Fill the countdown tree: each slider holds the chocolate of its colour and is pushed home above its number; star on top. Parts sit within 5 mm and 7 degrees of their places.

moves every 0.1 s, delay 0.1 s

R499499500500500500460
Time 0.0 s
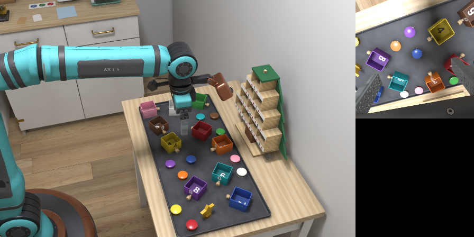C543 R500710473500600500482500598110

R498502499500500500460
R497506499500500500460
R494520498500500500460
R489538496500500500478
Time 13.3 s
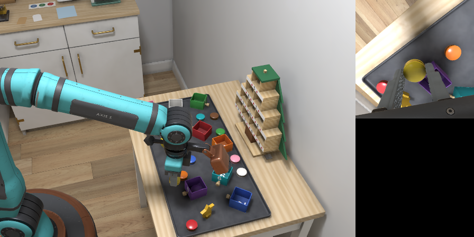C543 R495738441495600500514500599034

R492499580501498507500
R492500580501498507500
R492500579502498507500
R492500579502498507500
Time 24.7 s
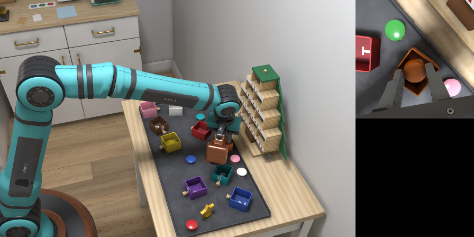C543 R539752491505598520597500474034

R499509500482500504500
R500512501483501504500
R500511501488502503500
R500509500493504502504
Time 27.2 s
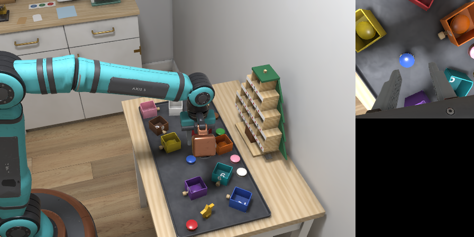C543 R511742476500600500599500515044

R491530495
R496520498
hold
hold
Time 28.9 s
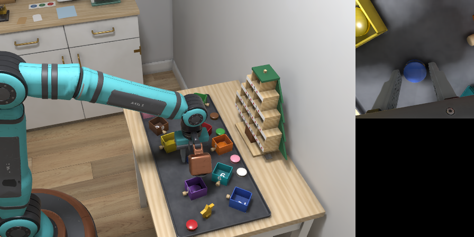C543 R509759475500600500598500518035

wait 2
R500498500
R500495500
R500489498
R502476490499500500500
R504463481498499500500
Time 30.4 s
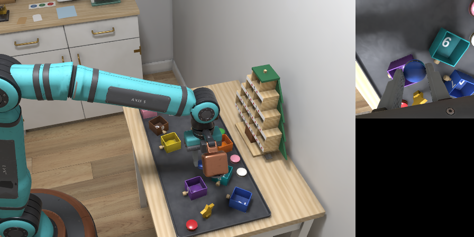C543 R521738449502599490597500523034

R558505456493498498500
R558512461493498498500
R552522466494498498500
R545530472
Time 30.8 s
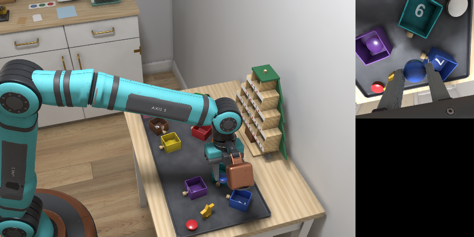C543 R537740435504599484597501525034

R531530481497499499500
R519525489498499499500
R509515495
R503508498
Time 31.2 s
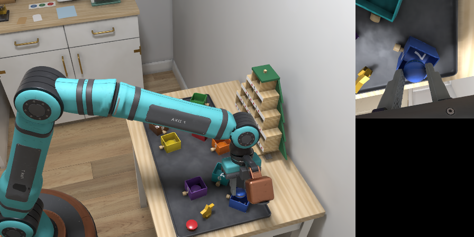C543 R547748429505598481597501526034

hold
hold
hold
hold
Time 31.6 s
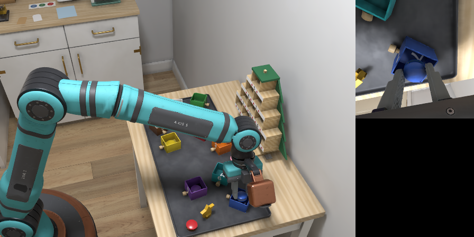C543 R548750429505598480597500526034

hold
hold
R499498501
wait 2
R499501501
R499504501500501499500
R498505502
R498505503501501500500
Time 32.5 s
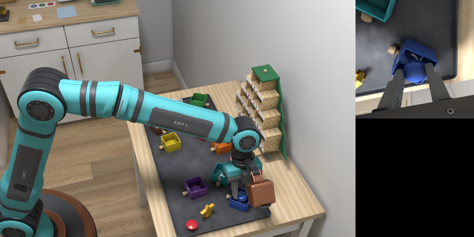C543 R548751429505598480597500526034

R498505503507500502500
R499506502513500504500
R499509501517500505500
R500511500517499504500
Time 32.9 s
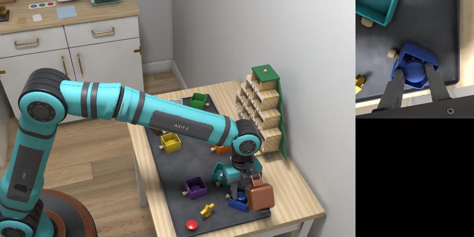C543 R548753430503599489597500525034

R501511504512493503500
R502510506507487502500
R501506507503481501500
R500503506501480500504
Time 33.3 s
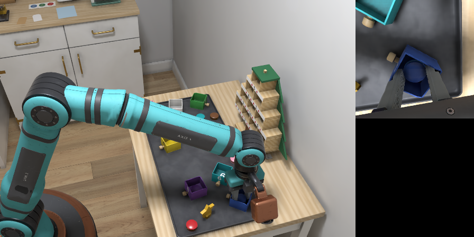C543 R548757431500600500594500534034

R499500503500484500500
hold
hold
hold
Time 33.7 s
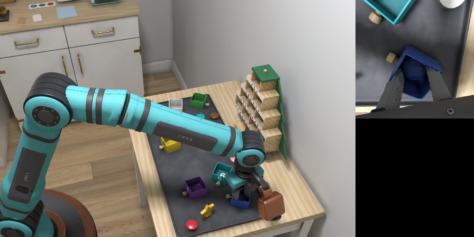C543 R548757431500600500588500547036

hold
R499499501500500500494
hold
hold
hold
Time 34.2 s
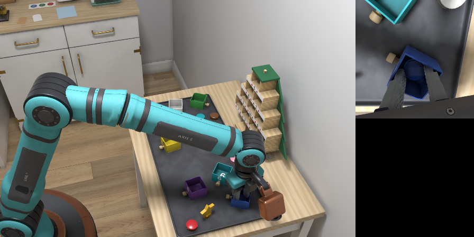C543 R548757431500600500588500547030

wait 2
R499493500
R499485500
R499470500
R500456502500499500500
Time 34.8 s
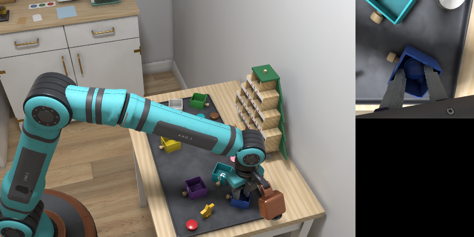C543 R548754431500600500588500547030

R501453511500496500500
R503457523500491500514
R505469543500483500500
R508480559500476500500
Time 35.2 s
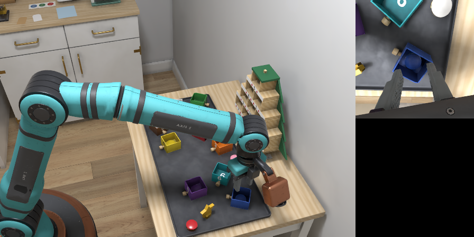C543 R549742436500600500585500553044

R509489568500473500500
R509498567500474500500
R507513552500480500500
R504526534500487500500
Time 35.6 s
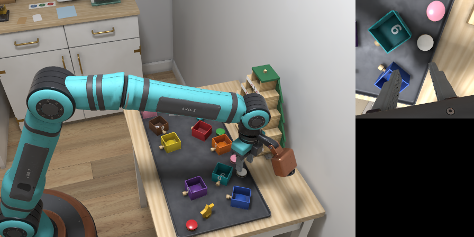C543 R552740455500600499568501573044

R501531518501493500500
R500528508
R499518503
hold
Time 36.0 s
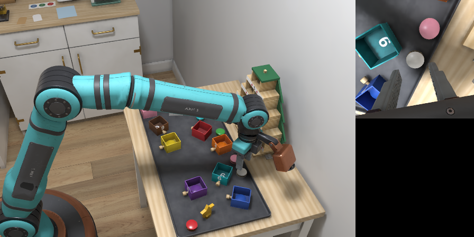C543 R553749460500600500563500577044

R499503500500500499500
hold
hold
R499499500
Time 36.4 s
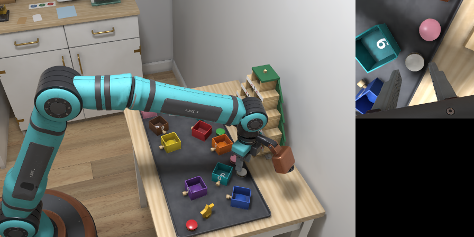C543 R553750460500600500563500577044

R499500500
R499507500
R499514500
R500521500
R500523500
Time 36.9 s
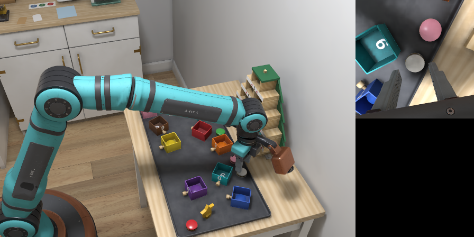C543 R553752460500600500563500577044

R499519500
R499513500
R499506500500500500500
hold
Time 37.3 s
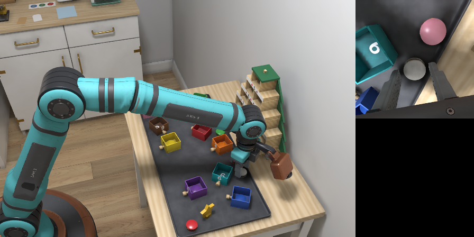C543 R553758460500600500563500577044

hold
R499499500500500500487
R499499500
hold
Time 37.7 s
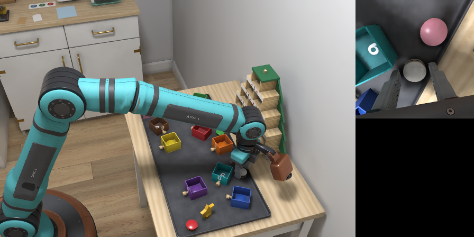C543 R553759460500600500563500577034

hold
R499497500
R499492500
R499480500
R499463500
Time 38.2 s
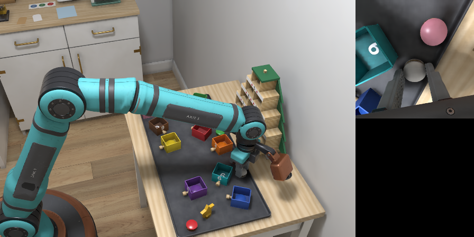C543 R553758460500600500563500577034

R498450502
R496444504
R490451513
R482464525499500499500
